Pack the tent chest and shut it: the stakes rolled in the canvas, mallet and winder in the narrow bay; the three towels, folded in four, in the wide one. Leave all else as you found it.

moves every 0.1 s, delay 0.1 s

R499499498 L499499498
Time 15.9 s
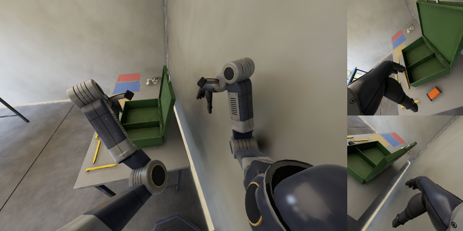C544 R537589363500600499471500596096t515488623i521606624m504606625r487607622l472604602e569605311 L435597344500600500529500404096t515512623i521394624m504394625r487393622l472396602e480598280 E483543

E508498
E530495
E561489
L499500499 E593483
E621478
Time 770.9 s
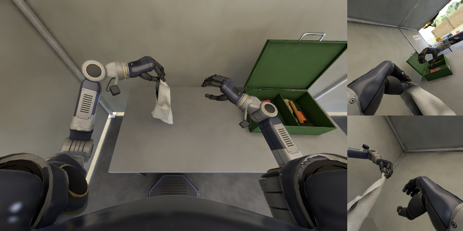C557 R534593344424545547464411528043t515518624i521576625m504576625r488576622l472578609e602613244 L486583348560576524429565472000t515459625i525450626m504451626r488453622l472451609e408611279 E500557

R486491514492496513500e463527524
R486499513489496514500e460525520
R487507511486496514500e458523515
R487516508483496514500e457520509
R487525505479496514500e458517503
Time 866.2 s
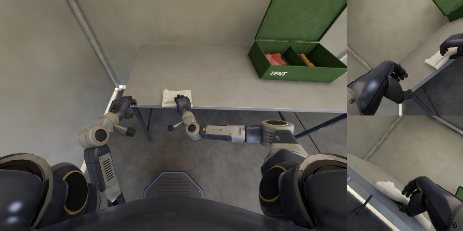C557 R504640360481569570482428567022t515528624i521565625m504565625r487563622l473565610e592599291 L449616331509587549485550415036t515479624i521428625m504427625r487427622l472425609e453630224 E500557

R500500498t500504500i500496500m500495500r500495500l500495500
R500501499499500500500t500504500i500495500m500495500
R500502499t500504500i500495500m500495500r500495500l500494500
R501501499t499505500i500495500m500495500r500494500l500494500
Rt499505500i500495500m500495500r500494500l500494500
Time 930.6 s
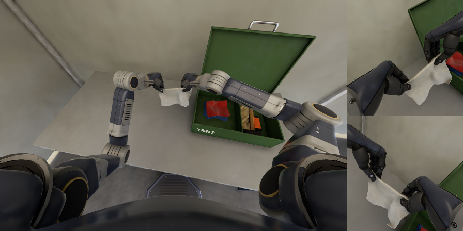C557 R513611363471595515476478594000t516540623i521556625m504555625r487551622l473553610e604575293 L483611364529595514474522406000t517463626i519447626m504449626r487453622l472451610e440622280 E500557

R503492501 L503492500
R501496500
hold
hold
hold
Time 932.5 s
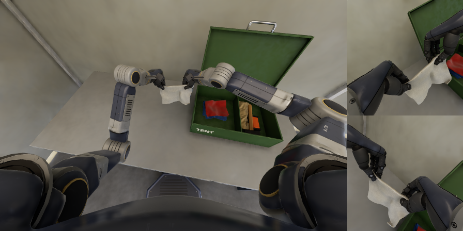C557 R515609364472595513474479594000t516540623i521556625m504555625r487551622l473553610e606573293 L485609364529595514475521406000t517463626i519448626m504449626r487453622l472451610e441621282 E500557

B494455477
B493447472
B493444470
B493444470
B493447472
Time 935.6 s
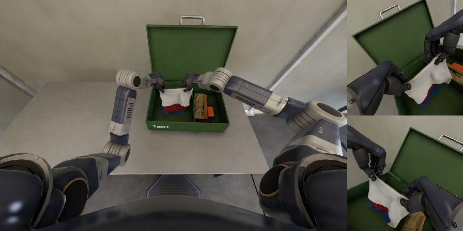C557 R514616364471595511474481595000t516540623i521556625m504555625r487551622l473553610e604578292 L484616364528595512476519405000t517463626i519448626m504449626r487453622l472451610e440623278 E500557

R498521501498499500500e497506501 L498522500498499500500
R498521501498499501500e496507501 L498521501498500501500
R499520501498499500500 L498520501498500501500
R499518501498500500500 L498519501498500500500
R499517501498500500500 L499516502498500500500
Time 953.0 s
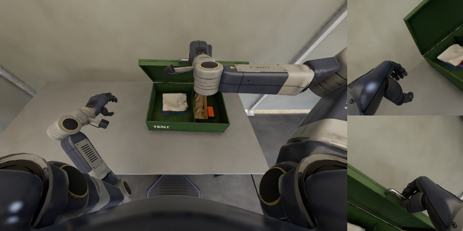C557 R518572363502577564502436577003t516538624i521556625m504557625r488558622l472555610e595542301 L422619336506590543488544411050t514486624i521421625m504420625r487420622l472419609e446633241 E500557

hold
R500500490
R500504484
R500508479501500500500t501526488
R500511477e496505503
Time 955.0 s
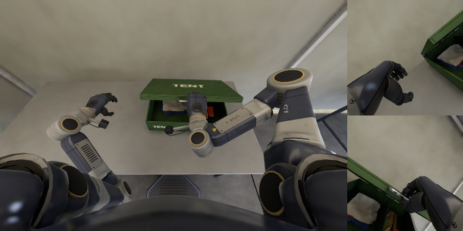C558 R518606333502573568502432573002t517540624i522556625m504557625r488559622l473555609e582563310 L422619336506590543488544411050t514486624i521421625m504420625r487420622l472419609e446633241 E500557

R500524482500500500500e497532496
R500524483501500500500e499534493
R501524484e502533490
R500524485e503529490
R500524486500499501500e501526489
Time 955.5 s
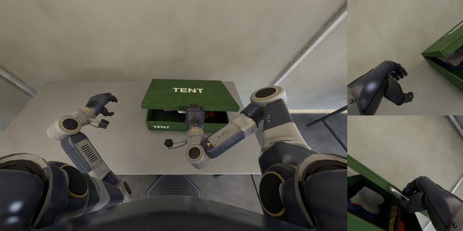C558 R517621327503572570502430572001t516540623i522556625m504557625r488559622l473556609e580582307 L422619336506590543488544411050t514486624i521421625m504420625r487420622l472419609e446633241 E500557

R501524487501499501500e503524488
R501524488t499522489e504524486
R500521489500500500500e506524485
R500516491e507520485
R501509492e505512490
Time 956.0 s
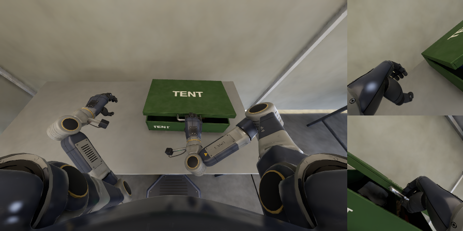C557 R517632324503570571502429570001t516541623i522556625m504557625r488559622l473557609e581592301 L422619336506590543488544411050t514486624i521421625m504420625r487420622l472419609e446633242 E500557

hold
hold
hold
R501504494
R501508494e504507492
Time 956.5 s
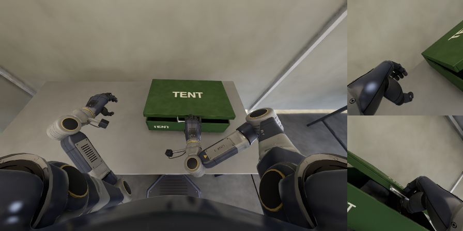C557 R517634324503570571502429570000t516541623i522556625m504557625r488559622l473557609e583595299 L422618336506590543488544411050t514486624i521421625m504420625r487420622l472419609e446633242 E500557

R501511495e506511488
R501513495e505510489
R501514496e504510490
R501514496498499501500e505509490
R501513497e505508490
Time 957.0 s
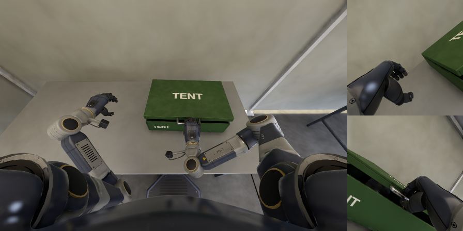C557 R517641324503570571502429570000t516541623i522555624m504556624r488558622l473556609e585601294 L422619337506590543488544411050t514486624i521421625m504420625r487420622l472419609e446633242 E500557

R501512497t499521491i499490496l499498499e504508490
R501511497499500501500m500497498e503508490
R501510497e504507491
R501508498e504506491
R501506498e504506491
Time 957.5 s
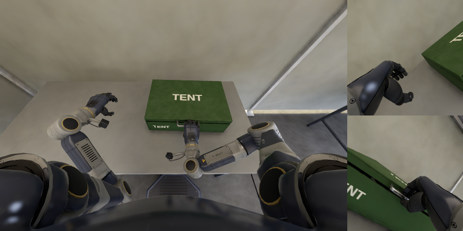C557 R517646323503571570502430571000t516541623i522555624m504555624r488557621l472557609e586604290 L422619337506590543488544411050t514486624i521421625m504420625r487420622l472419609e446633243 E500557

R501505498
R501505498t500521490
R501504498l500498500
R501504498t500521490i498490496m500497499
Rt500521491
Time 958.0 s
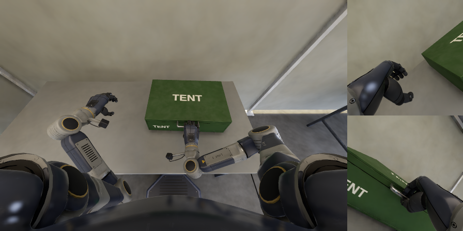C557 R517648324503571570502430571000t515542623i522554624m504555624r488557621l472557609e587606288 L422619337506590543488544411050t514486624i521421625m504420625r487420622l472419609e446633243 E500557

Rr500496498l501495499
Rt501519492i499489496
hold
R501503497t501515494i500492497r500498499l500496499
R501502497t500505498i500497499m500499500r500499500l500499500
Rt500499500i500501500m500501500r500501500l500501500
Rt500498500i500502500m500502500r500502500l500502500e502502496
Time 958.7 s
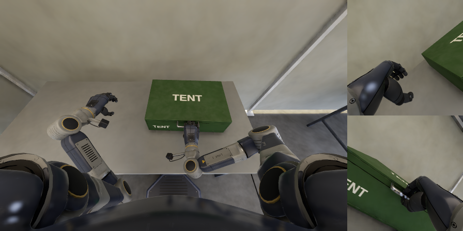C557 R517648324502571570502430571000t515542623i521555625m504553624r488557621l472561610e587606288 L422619337506590543488544411050t514486624i521421625m504420625r487420622l472419609e446633243 E500557

Rm500503500r500502500
R500501497m500502500e503502495
Rt500497500i500503500m500503500r500503500l499502500
R500500498i499503499m500503500r500504500l499503499
Rt500497500i499503499
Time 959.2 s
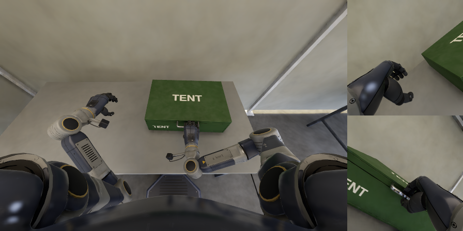C557 R517649323502572570502430572004t514539623i521559624m504558624r488561621l472564609e588607286 L422619337506590543488544411050t514486624i521421625m504420625r487420622l472419609e446633243 E500557

Ri500501500m500501500r500501500
R500499499t500494501i500504501m500503501r500502500l500504500
Rt500493501i501503501m500505501r500502500l501503500
Rt501493501i500503501l501502500
R500499499t501495501i500502501m500503501r500502500
Rt501495501i500503501m500503501r500503500l500501500
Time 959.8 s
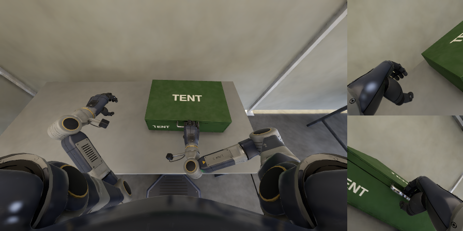C557 R517649323502572570502430572017t515531624i521563625m504563625r487564621l473568609e588607286 L422619337506590543488544411050t514486624i521421625m504420625r487420622l472419609e445633243 E500557

hold
R500499499t500498500m500502500
hold
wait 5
R500500500
hold
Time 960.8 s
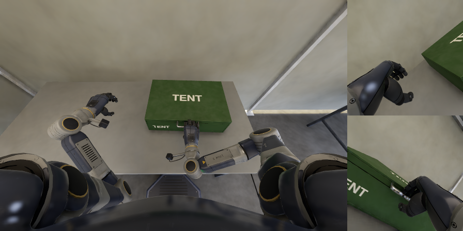C557 R517648323502572570502430572023t515528624i521566626m504566625r487567621l473569609e588607286 L422619337506590543488544411050t514486624i521421625m504420625r487420622l472419609e446633243 E500557

hold
R501500499
hold
R500498497499500500500t500499500i500501499m500501500
R500496493
R500492490498500500500t500498500i500503500m500502500r500502500l500502500
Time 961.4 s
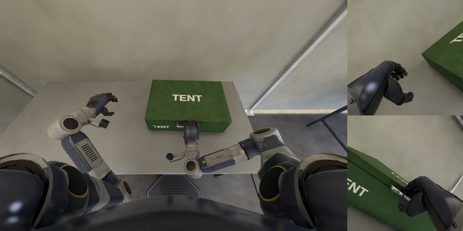C557 R517648323502572569502431572024t515527624i521566625m504567625r487567621l473569609e588607286 L422619337506590543488544411050t514486624i521421625m504420625r487420622l472419609e445633243 E500557

R500489488497500500500
R500484489496500500500t500495500i500505500m500505500r500505500l500505500
R500480491495500500500
R500474494492500500500t500493500i500507500m500507500r500507500l500507500
R500467495487501500500t500491500i500509500m500508500r500509500l500507500
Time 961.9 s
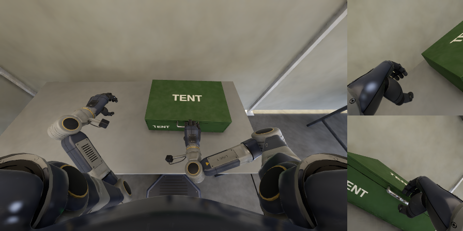C557 R517641318502576564502436576033t515523624i521571625m504571625r487571621l473573609e589606286 L422619337506590543488544411050t514486624i521421625m504420625r487420622l472419609e446633243 E500557

R500463497486500501500t500493500i500507500r500507500
R500462500488500501500t500489500i500511500m500511500r500511500l500510500e501500500
R500461504489500500500t500495500i500505500m500505500r500505500l500506500e494503502
R500461507490500500500t500488500i500511500m500511500r500511500l500510499e488506504
R500464508492500500500t500495500i500504500m500504500r500504500l500504500e485505507
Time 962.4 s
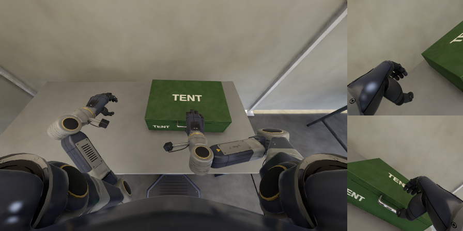C557 R517620317502590543503457590058t515510624i521584625m504584625r487585621l473586609e589606286 L422619337506590543488544411050t514486624i521421625m504420625r487420622l472419609e445633243 E500557

R500470507493500500500t500488500i500511500m500511500r500511500l500507498e484502510
R500480505496500501500i500508500m500509500r500508500l500506498e488499509
R500491502t500493500l500506497
R500498500500500500500m500503500
hold
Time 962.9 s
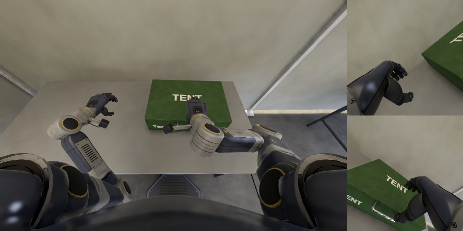C557 R517609320501594534503466594084t515497625i521596626m504597625r487597622l473596606e584606290 L422618337506590543488544411050t514486624i521421625m504420625r487420622l472419609e445633243 E500557

hold
hold
hold
hold
hold
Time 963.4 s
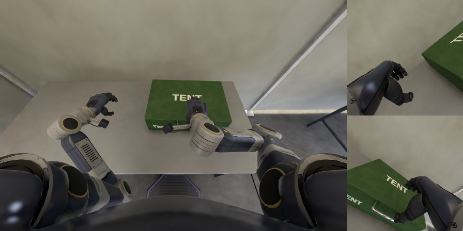C557 R517610320501594534502466594085t515497625i521596626m504597625r487597622l474594607e584606290 L422618337506590543488544411050t514486624i521421625m504420625r487420622l472419609e445633243 E500557

hold
hold
hold
hold
hold
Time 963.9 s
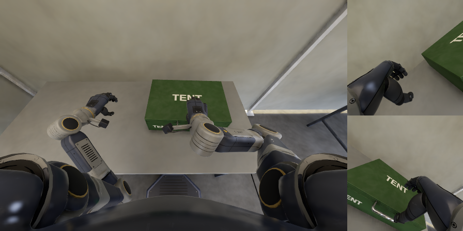C557 R517610320501594534503466594085t515497625i521596626m504597625r487597622l474594607e584606290 L422618337506590543488544411050t514486624i521421625m504420625r487420622l472419609e445633243 E500557

done
